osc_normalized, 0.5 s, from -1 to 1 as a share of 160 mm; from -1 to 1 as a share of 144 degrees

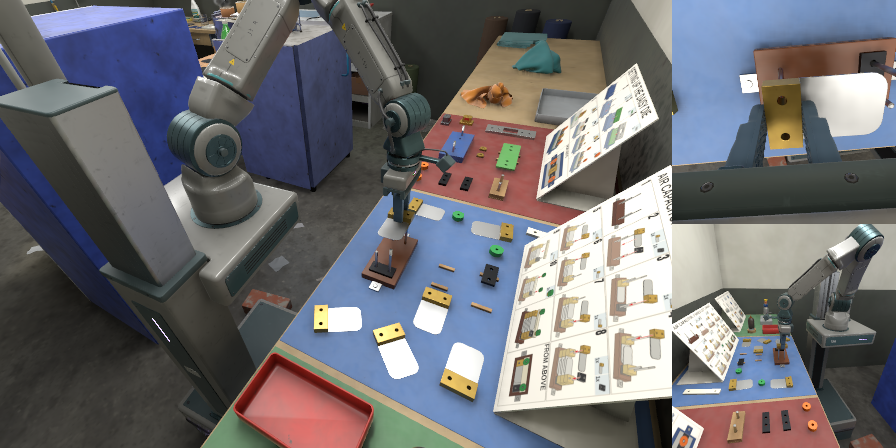R 209 -378 108, -5 -5 -100, -100 6 4, 28. Base. Camera -372 -514 588, 67 35 -66, 42 -90 -5

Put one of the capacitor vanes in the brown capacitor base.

[0.006, 0.000, -0.075, 0.000, 0.000, 0.000, 0.74, 0.000, 0.000, 0.000]
